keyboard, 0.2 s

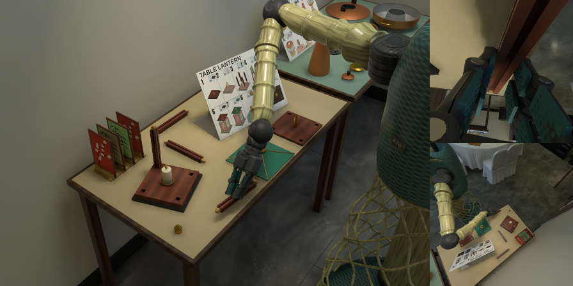R 62 1155 1154, -38 79 -49, 71 -9 -70, 22. Base. Camera 1222, -1 63 78, 100 1 0

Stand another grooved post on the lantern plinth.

> a14 r20 k8 e14 l9 x22
